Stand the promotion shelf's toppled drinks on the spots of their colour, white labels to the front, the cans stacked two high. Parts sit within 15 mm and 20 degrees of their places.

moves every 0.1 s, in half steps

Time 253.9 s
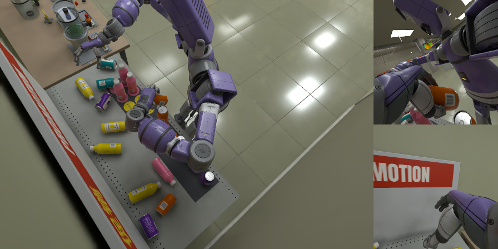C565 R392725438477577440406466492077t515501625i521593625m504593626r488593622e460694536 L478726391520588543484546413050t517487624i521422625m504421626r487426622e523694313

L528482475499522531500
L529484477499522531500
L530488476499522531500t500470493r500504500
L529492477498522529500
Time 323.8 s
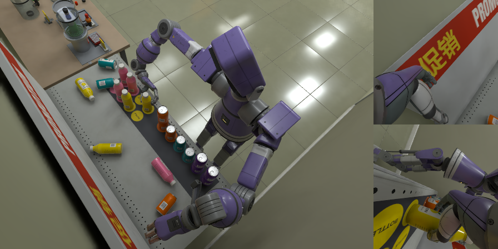C565 R460784422477536410597500476047t514515624i521578625m504578626r488579622e490707482 L491702256488599491594514531077t515499625i521407625m504408625r487407621e562717279

R501504497500498500500t500499500i500501500m500501500r500501500 L508512493503522496500
Rt500499500i501502500m500502500r500502500 L512514493503530496500
Rt501500500i500502500m500502500r500503500 L517514493504534495500
R501500502t501500500i500502500m500502500 L521514493506536494500
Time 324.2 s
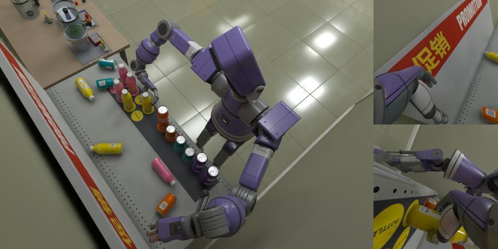C565 R460784422478536409597500476052t513512624i521580625m504580626r488580622e490707482 L493705255489599494598512514077t515499625i521407625m504408625r487407621e563717278

R502496508500502500500t501495500i500505500m500505500r500505500 L529506498509536495500e521484488
R504492516t501489500i500510500m500510500r500510500 L538500506511530496500e535482481
R508486530500502500500t501488500i500512500m500512500r500512500 L544492526513508499500e550496479
R509476541t501493500i500508500m500508500r500508499 L543486545512486500500e557508480
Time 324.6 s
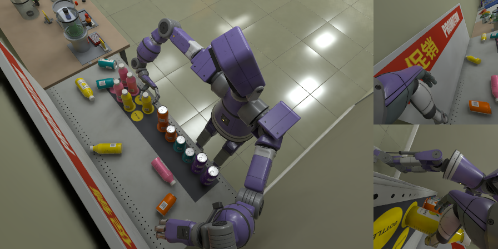C565 R461783425477536410597500475072t514503624i521590626m504590626r488590622e492706483 L501705257492600505599508493077t515499625i521407625m504408625r487407621e571714274

R505454538i500503500 L528484551505470502500e553504484
R498434524499498498500 L510490547500464500500e545498486
R490420503 L499492539497464502500e533490489
R487416484498498501500 L495496532497468502500e515494494
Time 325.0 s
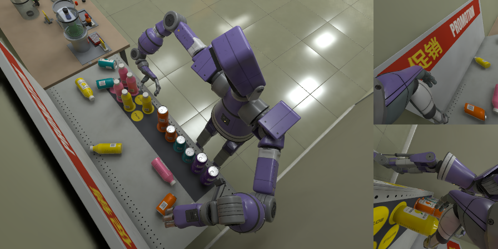C565 R461769430477536410597500476077t515500624i521593626m504593626r488594621e499699488 L505703267490599503598509518077t515499625i521407625m504408625r487407621e580714271

R489420476 L495494528497472502500e502492499
R495426475 L493496524496476500500e502488499
R499438478 L495498519496480500500e503486498
R502448478500500500500 L494500515496486500500e503488498
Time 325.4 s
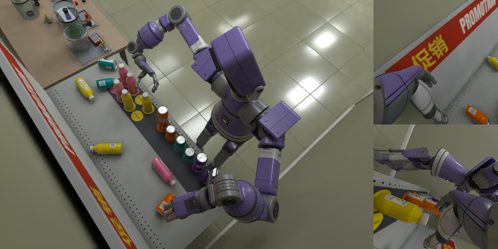C565 R460754425478536409597500476077t515500624i521593626m504593626r488594621e504694490 L504702272489599498593511535077t515499625i521407625m504408625r487407621e581712270

R503458480500502500500 L498498508498492501500
R503468485
R504482491
hold
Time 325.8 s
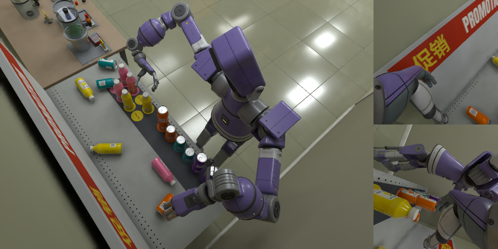C565 R461746422477536410597501475077t515500624i521593626m504593626r488594621e507692491 L503702273489599496592512538077t515499625i521407625m504408625r487407621e581711270

hold
hold
B500499499
B501496496
R498500501 B502491491
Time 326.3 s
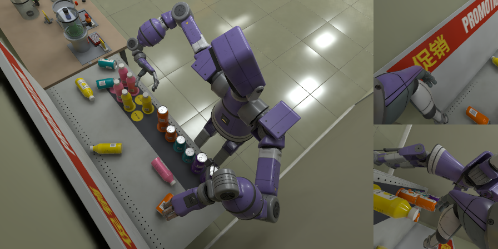C565 R461746423476536410597501475077t515501624i521593626m504593626r488594621e507692492 L503702273489599497592512538077t515499625i521407625m504408625r487407621e580711270

B503486486
B504481481
B505478477
B505474474
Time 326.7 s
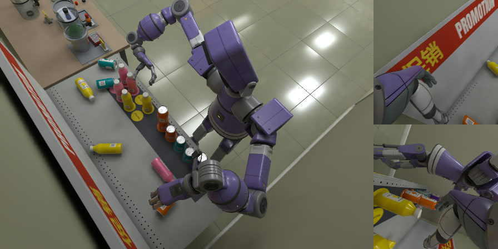C565 R457746432472536411596500470077t515501624i521593626m504593626r488594621e507692500 L492702281488599497593512534077t515499625i521407625m504408625r487407621e568711275

B505471470
L498500501 B506468467
B507466465
B507464464
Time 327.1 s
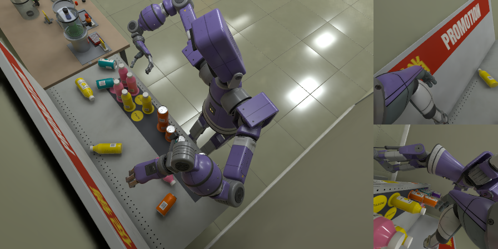C565 R451746454463536414592500460077t515501624i521593626m504593626r488594621e508692515 L470702300488599498597512523077t515499625i521407625m504408625r487407621e547711285

B507463461
B507463462
B507463462
B507463463
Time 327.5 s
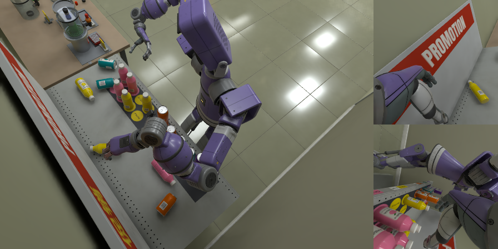C565 R447746479453536419587500450077t515501624i521593626m504593626r488594621e511692533 L448702324488599500599512512077t515499625i521407625m504408625r487407621e522711300

B507465464
B506466465
B506469468
B505473472
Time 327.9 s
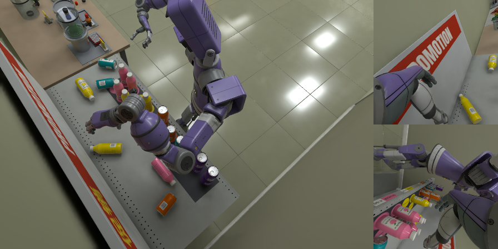C565 R447746499446536424581500442077t515501624i521593626m504593626r488594621e516692548 L432702345488599501599512502077t515499625i521407625m504408625r487407621e502711316

B505477476
B504480479
B504483483
B503488488
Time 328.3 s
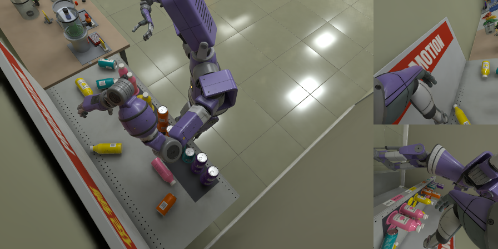C565 R447746514440536428577500436077t515501624i521593626m504593626r488594621e519692557 L422702361488599501599512496077t515499625i521407625m504408625r487407621e491711326

L502500499 B501493492
hold
hold
hold
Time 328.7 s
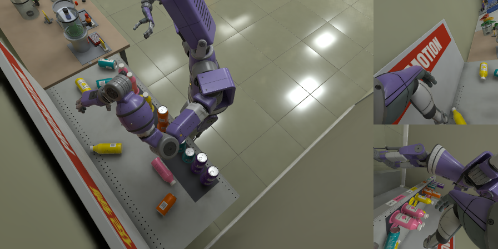C565 R448746518439536429576500435077t515501624i521593626m504593626r488594621e520692559 L420702366488599502599512494077t515499625i521407625m504408625r487407621e489711329

hold
hold
hold
hold
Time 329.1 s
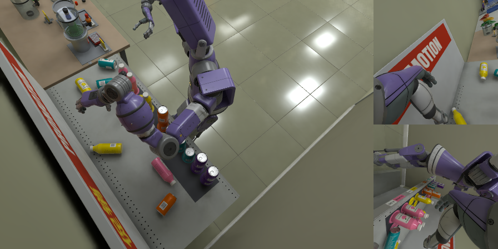C565 R448746518439536429576500435077t515501624i521593626m504593626r488594621e520692559 L420702366488599502599512494077t515499625i521407625m504408625r487407621e489711328

hold
hold
hold
L499506503503500494500t500498500i500501500m500501500
L499512507509498488500t500493501i500504501m500502500e498492501
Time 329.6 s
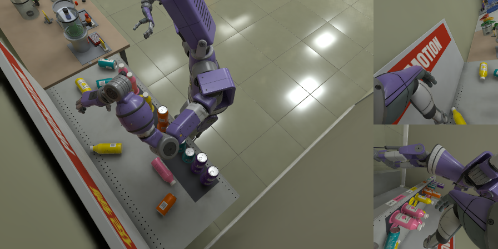C565 R448746518439536429576500435077t515501624i521593626m504593626r488594621e520692559 L420702366490599503599510494077t515499625i521407625m504408625r487407621e488711329

L497520511513496482500t500499500i500501500m500501500e500486500
L494528510514494476500e493490504
L491538509515490473500m500499500e490490508
L487544510516486471500i500499500e489494509
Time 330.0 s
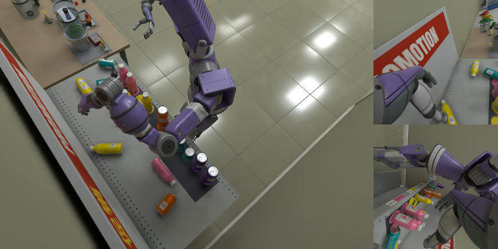C565 R448747518439536429576500435077t515501624i521593626m504593626r488594621e520692559 L420709368507599513600493499074t515498625i521409626m504409626r487407621e487708330

L484542509514484472500e486494512
L483550507511482471500e486494512
L482550505510478474500e485496515
L481552504507476476500e483506519
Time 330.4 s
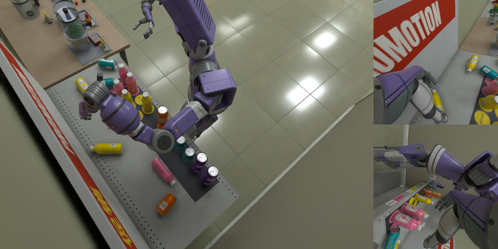C565 R448746518439536429576501435077t515501624i521593626m504593626r488594621e520692559 L417719370526594524595471511075t515498625i521408626m504408625r487407621e484707333

L480554502504474475500e479512521
L480554502502474476500e479510521
L481554499500472479500e485500515
L484552495498470480500e487496514
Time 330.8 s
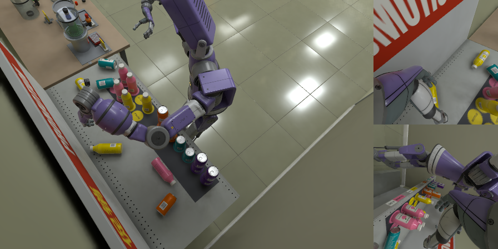C565 R448746518439536429576500435077t515501624i521593626m504593626r488594621e520692559 L413731371536587533584454529075t515498625i521408626m504408625r487407621e480708337

L484554493496468481500
L484554493495468482500
L484552493494468485500
L485552490490468487500
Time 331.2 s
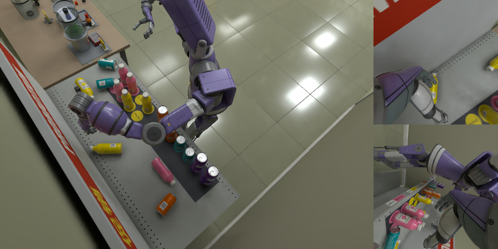C565 R448746518439536429576500435077t515501624i521593626m504593626r488594621e520692559 L410742370539583539567445549075t515498625i521408626m504408625r487407621e476710341

L489548488489470488500
L490550487487468489500
L492548486483468491500
L493548483483468494500
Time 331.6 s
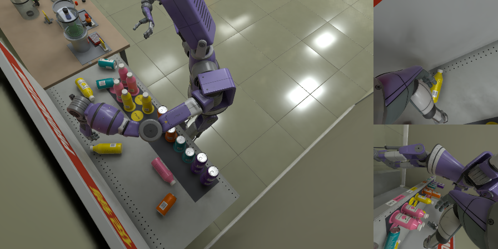C565 R448746518439536429576500435077t515501624i521593626m504593626r488594621e520692559 L407753367537584540548446569075t515498625i521408626m504408625r487407621e474713346

L493544483484470495500
L496544481481470495500
L501542481479470496500
L503542480477470499500
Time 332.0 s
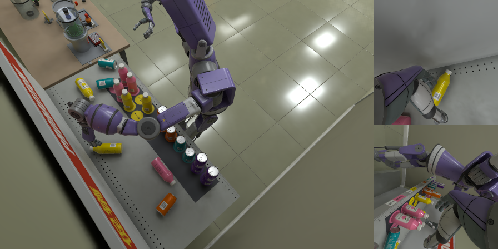C565 R448746518439536429576500435077t515501624i521593626m504593626r488594621e520692559 L406763363531588536528455585075t515498625i521408626m504408625r487407621e472716349

L505540476476472502500
L508538477476474502500
L511536478478474501500e501510502
L512532480479478503500
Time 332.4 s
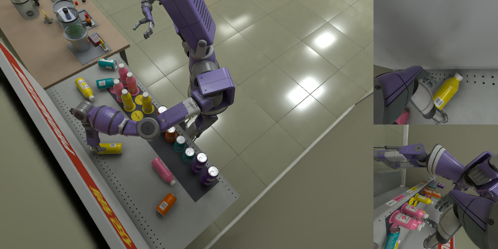C565 R448746518439536429576500435077t515501624i521593626m504593626r488594621e520692559 L407771358524593527512470595075t515498625i521408626m504408625r487407621e472720350

L512526480479482503500
L514524483481486504500
L511520487486490503500
L510518490490492503500
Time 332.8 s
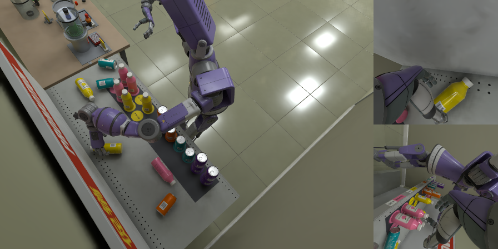C565 R448746518439536429576500435077t515501624i521593626m504593626r488594621e520692559 L410777353518597515499485599075t515498625i521408626m504408625r487407621e473722349

L506512494494496501500
hold
hold
hold
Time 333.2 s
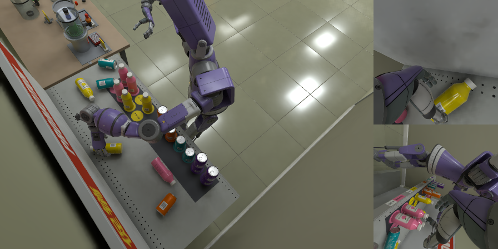C565 R448746518439536429576500435077t515501624i521593626m504593626r488594621e520692559 L411779352517598512497488599075t515498625i521408626m504408625r487407621e474723349

L501512502
L499526503498500501500
L499538503
L499542503497498499500t500498500i500502500m500503500r500503500
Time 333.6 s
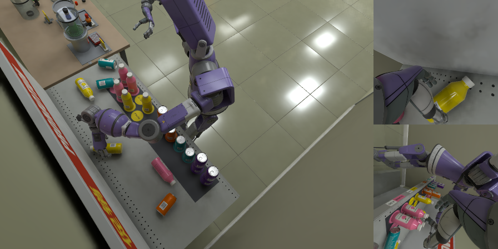C565 R448746518439536429576500435077t515501624i521593626m504593626r488594621e520692559 L411784353517598511498489599075t515498625i521408626m504408625r487407621e474726350

L500542504t500493500i500507500m500508500r500509500
L500536504t500489500i500511500m500512500r500512500
L501528502t500489500i500511500m500512500r500512500
L500520500t500490500i500511500m500512500r500512500
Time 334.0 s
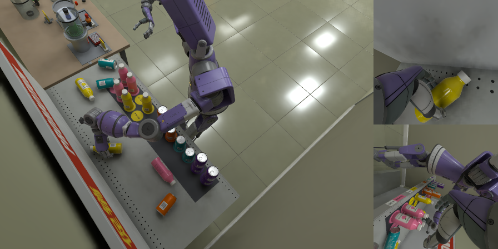C565 R448746518439536429576500435077t515501624i521593626m504593626r488594621e520692559 L411791353518598511496490599058t515490625i521417626m504418626r487417622e473730353

L500514500t500490500i500512500m500505500r500511500
L499510503t500497499i500502499m500501499r500504500
Lt501484498i500505499m501502499
Lt502472494i500510497m501505498r501503499
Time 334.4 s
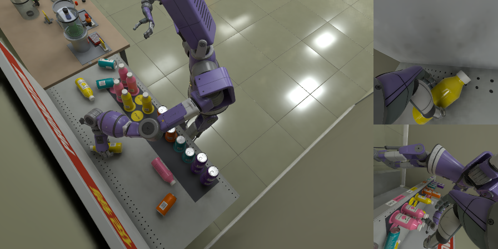C565 R448746518439536429576500435077t515501624i521593626m504593626r488594621e520692559 L410793353517598511497490599051t515488624i521423625m504423625r487425622e473730354

Lt503470494i499513498m500507499
Lt503470493i499517497m500510498
hold
Li500517497
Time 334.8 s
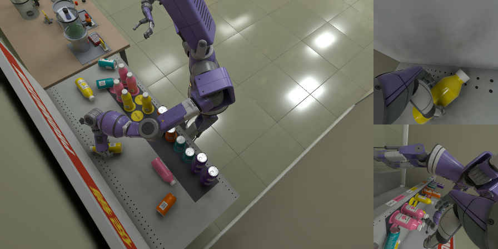C565 R448746518439536429576500435077t515501624i521593626m504593626r488594621e520692559 L410793353517598511497490599047t516485624i520423625m504423625r487424621e473730354

hold
L503506501
L502496499
L502482499
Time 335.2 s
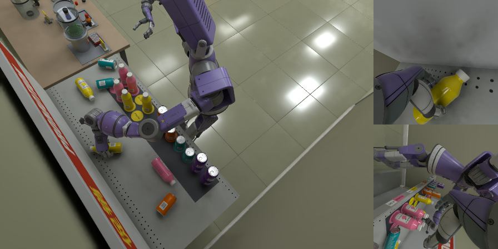C565 R448747518439536429576500435077t515501624i521593626m504593626r488594621e520692559 L411792353517598511497490599047t517485624i521423625m504423625r488425621e473730353

L502460499t500471494
L499442498e500468484
L499440498e499466487
L501448497
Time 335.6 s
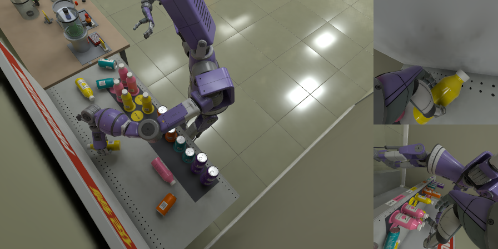C565 R448746518439536429576501435077t515501624i521593626m504593626r488594621e520692559 L411781353517598511497490599047t517485625i521423625m504423625r488425621e473725350

L500468500
hold
L500498500
hold
L500498500t499471493
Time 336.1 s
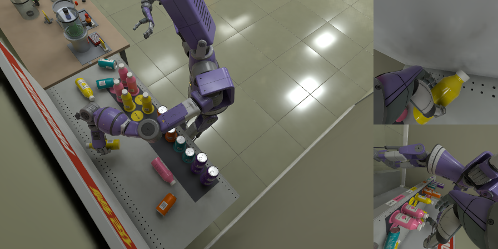C565 R448746518439536429576500435077t515501624i521593626m504593626r488594621e520692559 L411778353517598511497490599047t517485625i521423625m504423625r488425621e473723350

L501488506499502507500
L504478511501506513500
L509478516500510521500
L513484523500512525500
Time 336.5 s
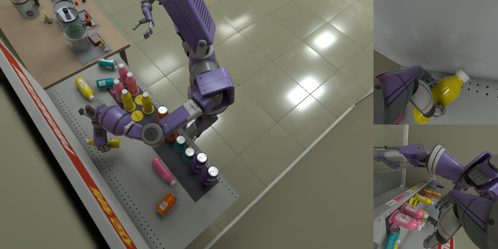C565 R448746518439536429576500435077t515501624i521593626m504593626r488594621e520692559 L411775355508599510502490599047t516485625i521423625m504423625r488425621e477723344

L515488526502514529500
L516490528506516531500
L517492527506518531500
L518494524506520531500
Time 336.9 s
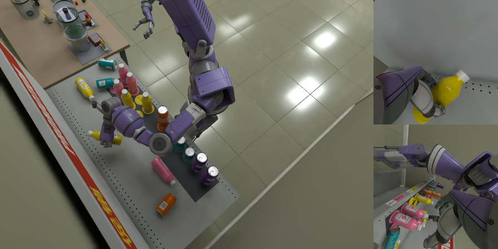C565 R448746518439536429576500435077t515501624i521593626m504593626r488594621e520692559 L414773362484598514519489598047t516485625i521423625m504423625r488425621e485726335

L518494524508520530500e547504460
L520496523509522529500
L520498523509524529500
L521500521510522526500
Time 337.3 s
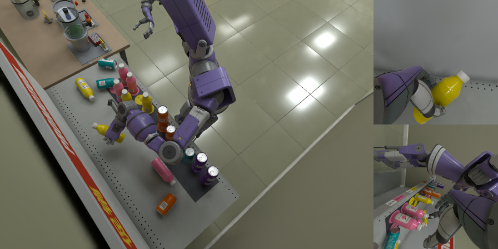C565 R448746518439536429576500435077t515501624i521593626m504593626r488594621e520692559 L418772367466591525538489592047t515485624i521423625m504423625r488424621e496728327

L520498519509522525500
L521500521510526526500
L521500521512526525500
L520500519513526523500
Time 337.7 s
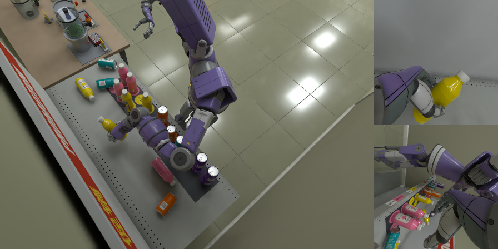C565 R448746518439536429576500435077t515501624i521593626m504593626r488594621e520692559 L422772372455580540556491582047t515485624i521423625m504423625r488424621e508730320

L519500517512526521500
L519502517514528522500
L517502518513530520500
L519502517513528520500
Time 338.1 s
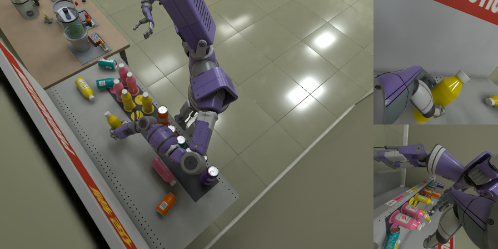C565 R448746518439536429576500435077t515501624i521593626m504593626r488594621e520692559 L425772376454570555572493569047t515485624i521423625m504423625r488424621e520729316

L517500518515528519500
L517502518514530517500
L516502516513532516500
L517502518515532515500
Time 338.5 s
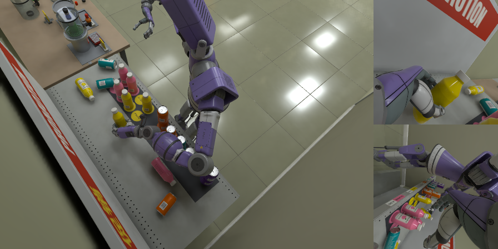C565 R448746518439536429576500435077t515501624i521593626m504593626r488594621e520692559 L429772381460557572587497550047t515485624i521423625m504423625r488424621e527729314

L515502519514532513500
L513502520514532513500
L513500520515532510500
L514502522514534508500
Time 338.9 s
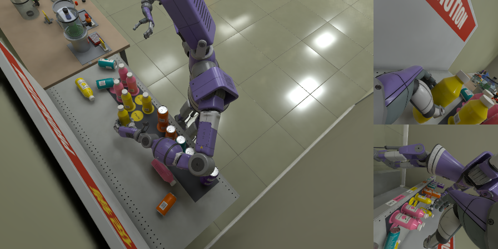C565 R448746518439536429576500435077t515501624i521593626m504593626r488594621e520692559 L433773386475546585596501528047t514485624i521423625m504423625r488424621e528728314

L512502521514534508500
L512502521513534507500e471500505
L512502521512532505500e470504508
L512502521512532505500
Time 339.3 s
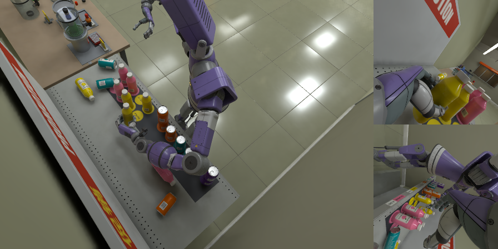C565 R448746518439536429576500435077t515501624i521593626m504593626r488594621e520692559 L437773391498535594600505500047t514485624i521423625m504423625r488424621e522728315

L509500520511530503500
L509504520510530501500
L507502521509528500500t503471493i500516497r500504499
L507502521509528500500
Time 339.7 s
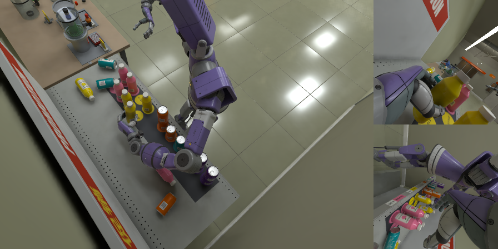C565 R448746518439536429576500435077t515501624i521593626m504593626r488594621e520692559 L439774395517529594598506481047t514485624i521423625m504423625r488424621e514729318

L504502520508526498500
L504502520508524498500
L504502519506522499500
L504502519505522497500
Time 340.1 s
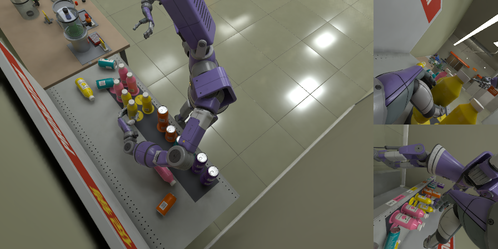C565 R448746518439536429576500435077t515501624i521593626m504593626r488594621e520692559 L441774400536523590592507461047t515485624i521423625m504423625r487424621e506731322

L503502517504520495500
L503504517504520495500
L502504515503518498500
L502504515503516496500
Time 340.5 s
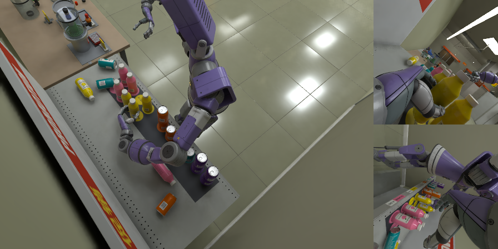C565 R448746518439536429576500435077t515501624i521593626m504593626r488594621e520692559 L442775403550519585585506448047t515485624i521423625m504423625r487424621e499733327

L502504515503516496500
L501504513503514496500
L500508512503512496500
L500514509501508497500
